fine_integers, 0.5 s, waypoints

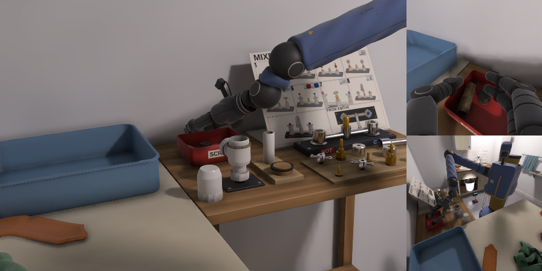R 1030 -54 100, 88 12 -47, 14 -99 0, 44, tips 0 -34 176, 15 33 178, -15 32 178. Base. Camera -66 778 513, 75 -58 -31, -62 -78 -5
102978,-5355,10011,-26249,-1866,-15863,4430,0,-3422,17648,1517,3284,17816,-1517,3231,17773,0,0,0

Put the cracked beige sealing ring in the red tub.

98798,-4478,14664,-27606,-2018,-13264,7214,0,-4822,17648,1517,4684,17816,-1517,4631,17773,40,29,6
